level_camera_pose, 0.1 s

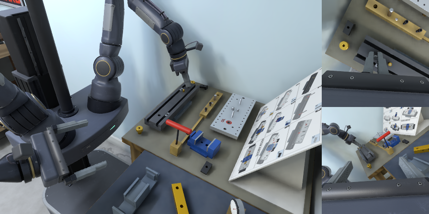R -163 397 370, 78 17 60, 50 40 -77, 110. L 127 479 808, 36 93 -5, -15 0 -99, 8. Base. Camera 547, 1 60 80, 100 -2 0
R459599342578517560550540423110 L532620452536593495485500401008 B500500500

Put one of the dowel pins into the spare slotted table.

L531625452534594495485500401000
